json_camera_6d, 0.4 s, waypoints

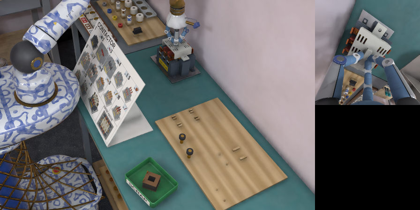R 80 -274 1656, 0 68 73, -87 36 -34, 7, tips 0 -19 147, 4 6 146, -7 6 143. Base. Camera 2006, 4 -68 -73
{"arm": {"position": [0.080, -0.274, 1.656], "rotation": [0.496, 0.634, -0.593, -0.868, 0.365, -0.336], "gripper": 0.007, "thumb": [0.000, -0.019, 0.147], "index": [0.004, 0.006, 0.146], "middle": [-0.007, 0.006, 0.143]}, "base": [0.000, 0.000, 0.000]}

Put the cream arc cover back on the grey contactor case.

{"arm": {"position": [0.080, -0.269, 1.661], "rotation": [0.496, 0.635, -0.593, -0.869, 0.365, -0.335], "gripper": 0.000, "thumb": [0.000, -0.002, 0.138], "index": [-0.013, -0.008, 0.132], "middle": [0.006, -0.003, 0.134]}, "base": [0.000, 0.000, 0.000]}
